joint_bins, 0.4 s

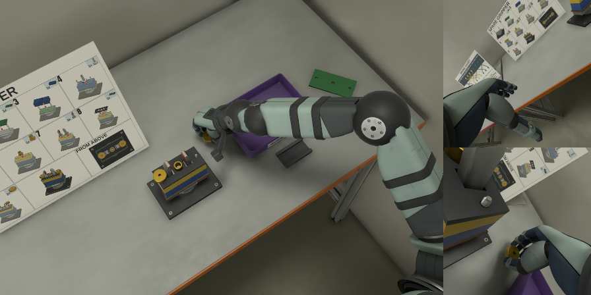R joints 129 16 26 82 26 -9 -20, 646 -194 46, -1 1 -100, 100 2 -1, 22, tips 13 22 104, 18 57 105, 3 57 105, -10 51 102. L joints 156 -13 -59 120 -56 -14 -13, 439 352 172, 0 0 -100, -100 0 0, 81, tips 13 10 103, 18 -89 104, 3 -89 105, -11 -90 102. Torso joints 634. Base. Camera 242 156 1039, 32 -31 -89, -76 -65 -5

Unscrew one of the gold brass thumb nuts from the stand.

116 132 124 125 116 134 119 24 128 128 128 128 128 128 128 128 128 128 128 128 128 128 128 128 128 128 128 255 128 128 128 128 128 128 128 128 128 128 128 128 128 128 128 128
